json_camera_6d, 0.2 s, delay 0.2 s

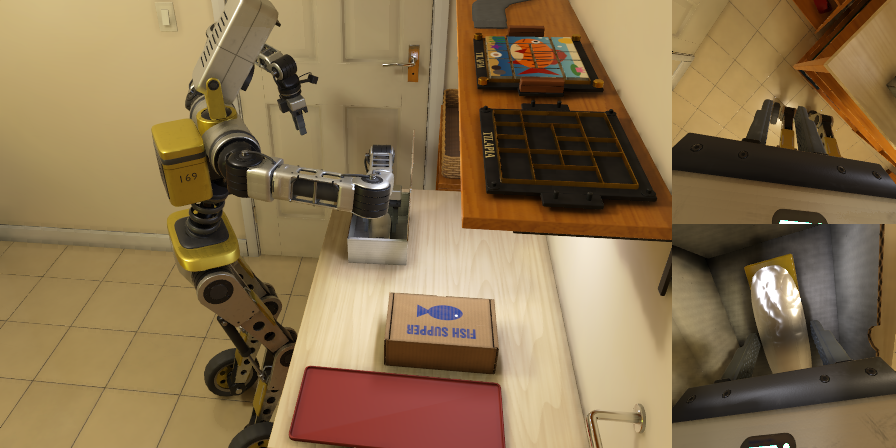R 124 8 1758, 1 90 43, -99 -5 12, 67. L -111 -300 1965, 20 76 62, 38 52 -76, 30. Base. Camera 1060, -4 -82 -57
{"right": {"position": [0.124, 0.008, 1.758], "rotation": [-0.132, 0.425, -0.896, -0.991, -0.046, 0.124], "gripper": 0.067}, "left": {"position": [-0.111, -0.300, 1.965], "rotation": [0.902, -0.389, 0.188, 0.384, 0.522, -0.762], "gripper": 0.030}, "base": [0.000, 0.000, 0.000]}

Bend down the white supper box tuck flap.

{"right": {"position": [0.121, -0.013, 1.740], "rotation": [-0.131, 0.447, -0.885, -0.991, -0.046, 0.123], "gripper": 0.067}, "left": {"position": [-0.111, -0.300, 1.965], "rotation": [0.902, -0.389, 0.188, 0.383, 0.522, -0.762], "gripper": 0.030}, "base": [0.000, 0.000, 0.000]}
